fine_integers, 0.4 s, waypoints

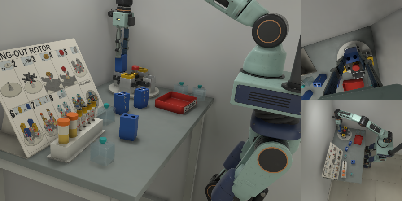R 662 -184 175, -1 0 -100, -3 -100 0, 49. Base. Camera -4 1139 468, 33 -88 -33, -92 -38 9
66236,-18397,17466,-31410,436,110,4920,0,0,0

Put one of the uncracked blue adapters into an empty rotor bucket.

66248,-18409,12979,-31447,468,-14,3941,-32,-4,-3
